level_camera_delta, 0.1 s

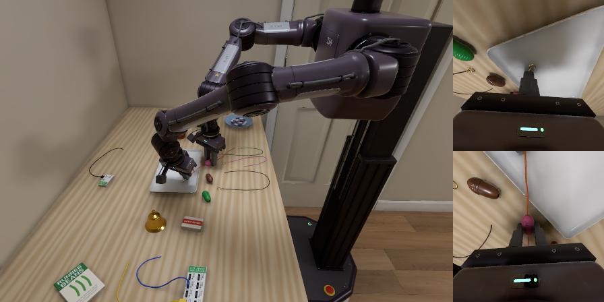R -46 591 791, 1 100 0, -77 1 63, 22. L -130 585 691, 18 90 39, -90 0 43, 0. Base. Camera 1404, 2 56 83, 100 -3 0

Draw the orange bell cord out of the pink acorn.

R500500500500500500478 L500503499500500500501 B500500500
